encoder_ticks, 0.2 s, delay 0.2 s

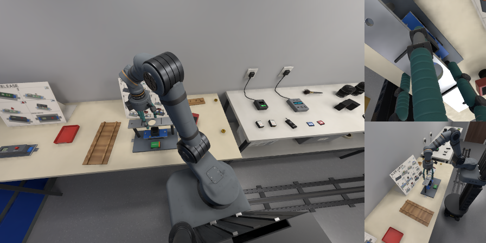R joints -23 -11 20 105 -18 66 -66, 488 250 174, 0 0 -100, 99 -14 0, 81. Torso joints 795. Base. Head -13 54. Camera 12 152 760, 58 -14 -80, -23 -97 0
1787,1926,2270,3240,1845,2794,1295,81,795,0,0,2048,1896,2657

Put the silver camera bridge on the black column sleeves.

1788,1926,2283,3246,1855,2774,1298,72,795,0,0,2048,1896,2657
